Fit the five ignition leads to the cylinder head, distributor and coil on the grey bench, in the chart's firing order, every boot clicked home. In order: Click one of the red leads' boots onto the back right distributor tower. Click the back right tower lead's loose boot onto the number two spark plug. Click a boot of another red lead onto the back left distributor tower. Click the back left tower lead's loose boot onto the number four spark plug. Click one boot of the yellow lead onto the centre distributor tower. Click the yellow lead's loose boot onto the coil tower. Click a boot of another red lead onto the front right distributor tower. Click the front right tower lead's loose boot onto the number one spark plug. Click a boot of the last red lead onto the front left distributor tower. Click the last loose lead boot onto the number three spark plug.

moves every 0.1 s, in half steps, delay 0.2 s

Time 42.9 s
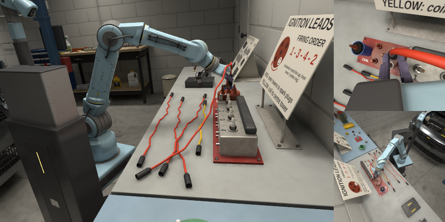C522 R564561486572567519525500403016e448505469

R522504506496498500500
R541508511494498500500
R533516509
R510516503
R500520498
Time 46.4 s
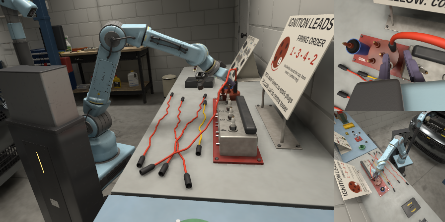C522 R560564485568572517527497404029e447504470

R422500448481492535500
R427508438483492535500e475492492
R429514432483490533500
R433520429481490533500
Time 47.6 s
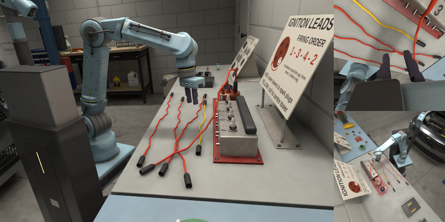C522 R513571442500599488551489415029e436501468

R440520423483492535500
R440522421483492533500
R442522423481492533500
R442522421481490535500
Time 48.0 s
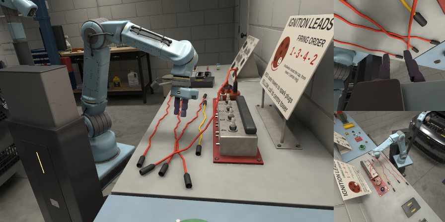C522 R500576426477594475558493419029e438502464

R444520421481490535500
R444518423481492533500
R446520426484492531500
R460524443488494521500e510512475
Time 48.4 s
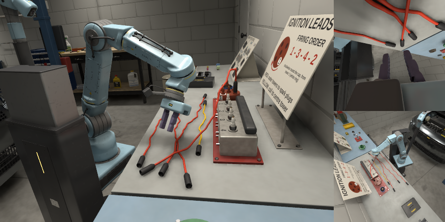C522 R486581407455580460565498424029e442504460

R475528464493496511500
R487520481
R496508494
R500502498
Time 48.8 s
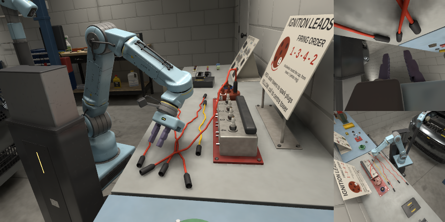C522 R481585400450574455567500426029e443506455

hold
hold
R497520484
R493540465
R489546461
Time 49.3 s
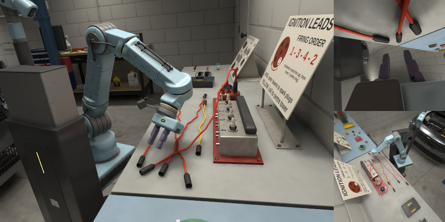C522 R481586399450574455567500426029e444507454

R489540467
R490532475498500500500
R489524485
R487518489
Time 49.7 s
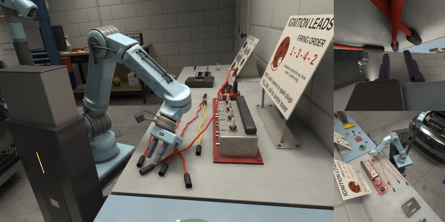C522 R478595392450574455567500426029e447510449

R487516489
R492510493
hold
hold
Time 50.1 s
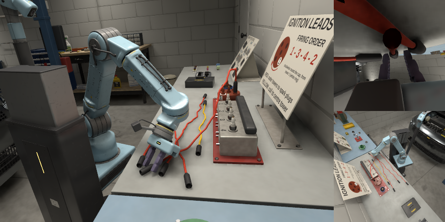C522 R476599389450574455567500426029e447511447

R500500500500500500471
hold
hold
hold
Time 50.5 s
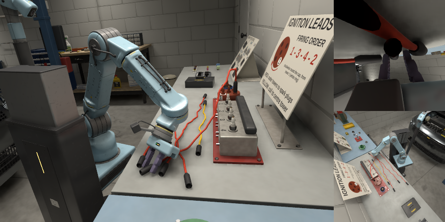C522 R476599389450574455567500426016e447511447

hold
hold
hold
hold
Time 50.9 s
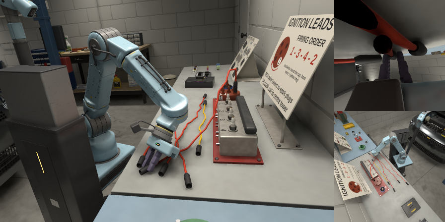C522 R476599389450574455567500426015e447511447

R506476506502504494500
R513452513505508486500
R521442520506512476500
R526444526506516468500
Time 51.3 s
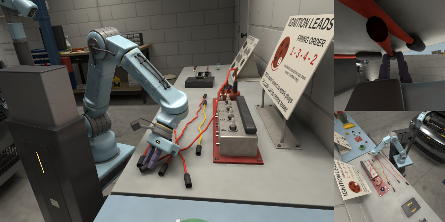C522 R478593391453578458564497423015e445509449

R531450535507516466500e462480521
R537458539508516469500
R543464543508516469500
R546468548509516467500
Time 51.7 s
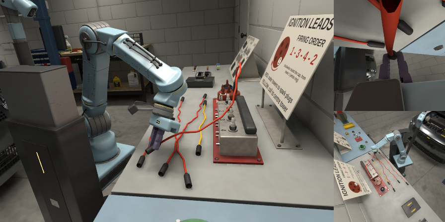C522 R484583397468588466553488416015e437505454

R546468550509516467500
R546468548509516467500
R548470548509516467500
R548472548509516467500
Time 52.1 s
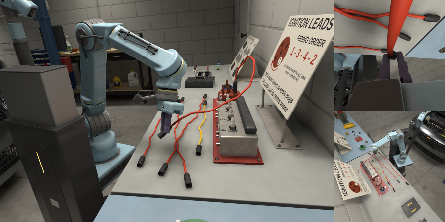C522 R496575409490596476537481409015e433502460

R548474548509516467500
R550474548509516467500
R552476548509516467500
R553478546509516467500
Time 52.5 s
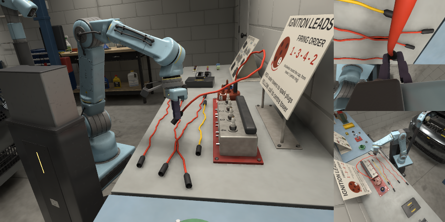C522 R507569420512598482520479404015e430500465

R553480546509516467500
R554482548507516466500
R555484546506516468500
R557484547509516467500
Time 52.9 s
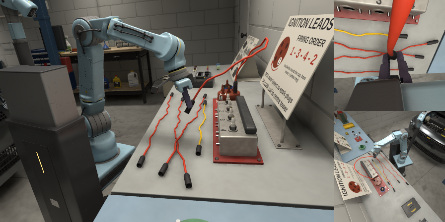C522 R519565430534593484503482402015e428499469

R555486544509516467500
R555486546509516467500
R557484547509516467500
R557484547507516466500
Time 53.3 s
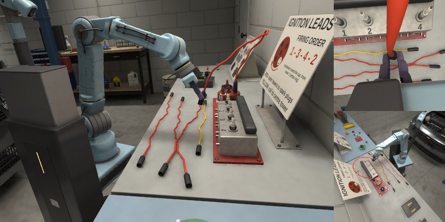C522 R530562439552584484489489401015e428499472

R557486545507516466500
R555490538508516469500
R546500522506510480500e525506494
R538510505
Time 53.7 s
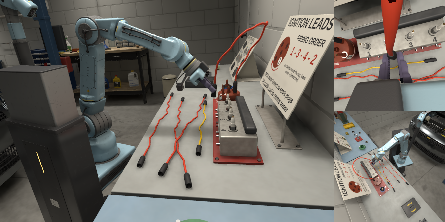C522 R542559448569570481475499403015e430499474

R523510494
hold
hold
R500500500
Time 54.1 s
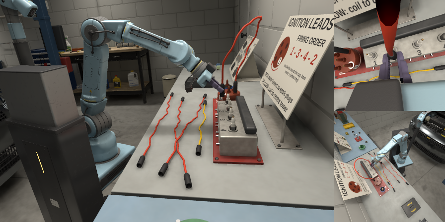C522 R548561449571568481474500403015e435500472

hold
hold
hold
hold
hold
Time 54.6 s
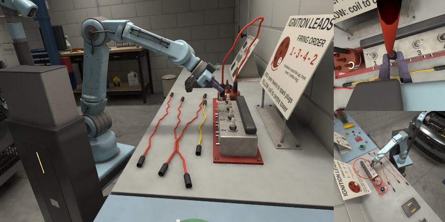C522 R548561449571568481474500403015e435500472

hold
hold
hold
R525502494
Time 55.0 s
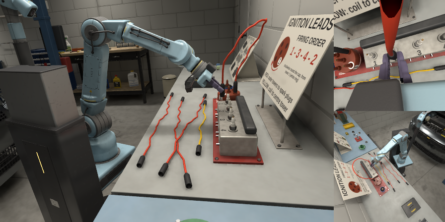C522 R548561449571568481474500403015e435500472

R545506487502500500500
R535516491
R510516497
R500520500
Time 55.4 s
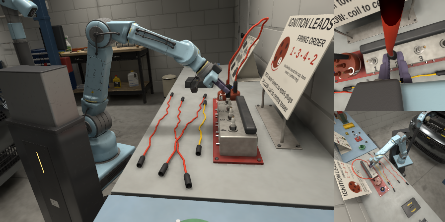C522 R554563447571568482474501403015e441502469

R500524500
R500514500
R498504500
hold
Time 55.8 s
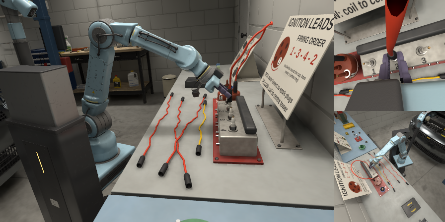C522 R554566447571568482474501403015e442503469

hold
R500518500
R500534500
R500536500
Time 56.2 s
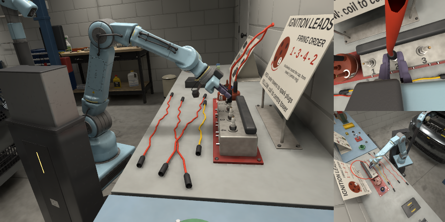C522 R554567447571567481474501403015e442503469

R500536498
R500536498
R500528498504502506500
hold
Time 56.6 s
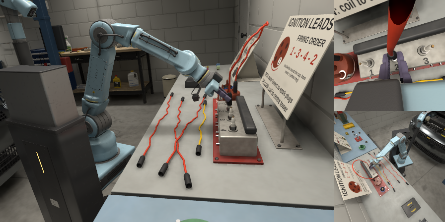C522 R554569447573566481474500403015e443503470

hold
R500514498
R500500498
R500496498
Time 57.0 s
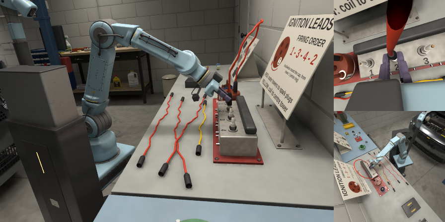C522 R554569447572566481474501403015e443503470

hold
hold
hold
hold
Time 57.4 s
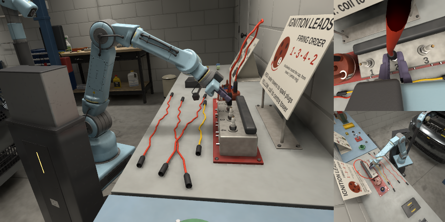C522 R554569447571568481474501404015e443503469

hold
R500496500500500500511
hold
hold
hold
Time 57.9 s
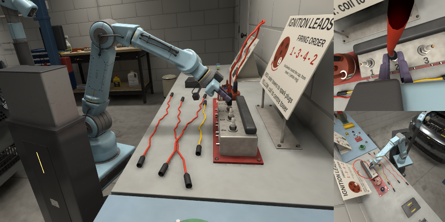C522 R554569447571568482474501403025e443503469

hold
hold
R479482508500502500503
R460466519504504502500
R454468528511510507500
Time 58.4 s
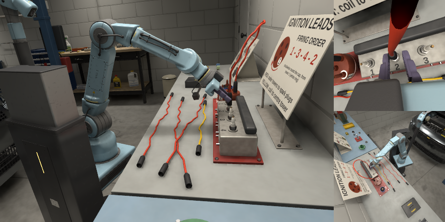C522 R551566448571568481473502404029e441502470

R459484531521516514500
R463490537525520516500
R467492540527520516500
R476500544527520514500
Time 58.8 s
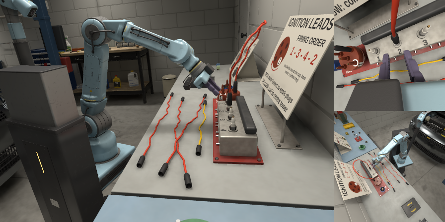C522 R542562456562577484460513409029e433500475

R486504549525520514500
R496508550525520516500
R500512552527520516500
R502514554525520516500
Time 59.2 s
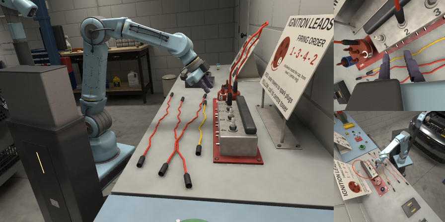C522 R540563465552585491447524419029e434499476

R502514556525520516500e525506494
R504514554525520514500
R502514552527522514500
R503512558527520514500
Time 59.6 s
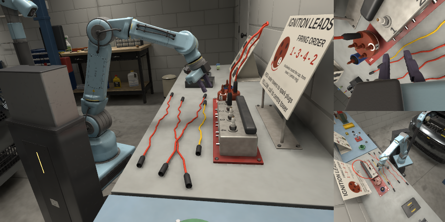C522 R540566477542591500432532434029e439501476

R504512554525520516500
R504514552525520516500
R504514554527520514500
R506514555527520514500
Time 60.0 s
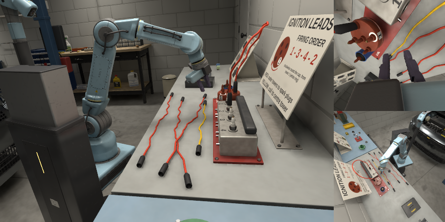C522 R541569491531594515417534455029e445503476

R508514553525520514500
R508516553525520514500
R508514553525520514500
R508516553527520516500
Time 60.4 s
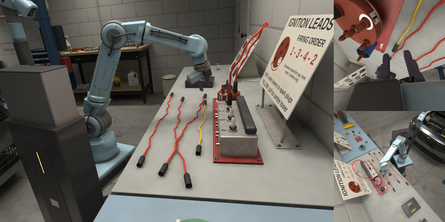C522 R543572501525593527409533473029e451505477

R508516553527520514500
R510516553525520514500
R510516553525520514500e528516496
R512516553527520514500
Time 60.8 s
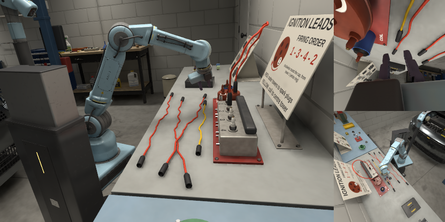C522 R545575513521589541403525494029e457508478

R512514549527520514500
R510516553525520514500
R510516553525522514500
R510516553527522516500
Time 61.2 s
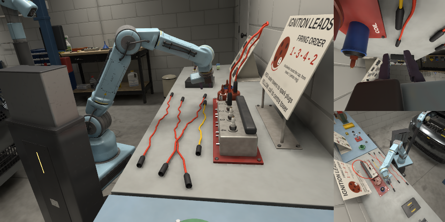C522 R547579524519581555402514513029e462511477

R510516549525518514500
R507522541515512509500
R502524528508506503500
R501518514504502500500
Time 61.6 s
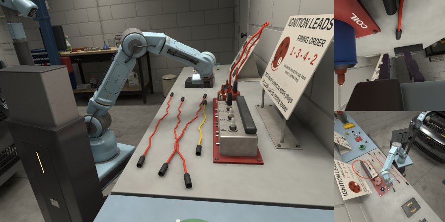C522 R549584536519573566404500528029e467515478

R502506506
hold
R500500500
hold
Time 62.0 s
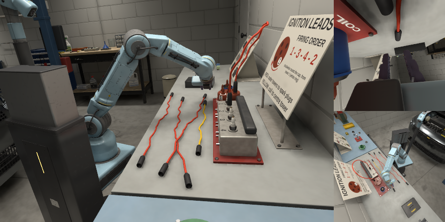C522 R550585537520572567404500529029e469516479

hold
R491530515500502500500
R484556529500504500500e516512501
R490556531
R496542526
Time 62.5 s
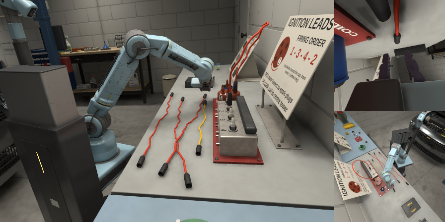C522 R548591541521572566405500530029e470517479

R502530524
R504522520
R503512510
hold
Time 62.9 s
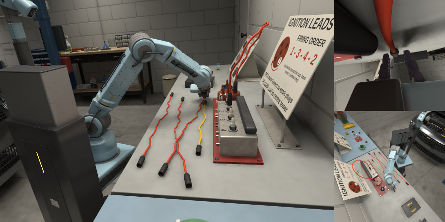C522 R548599546521572566405500530029e474520481

R500500500
R500500500500500500471
hold
hold
hold
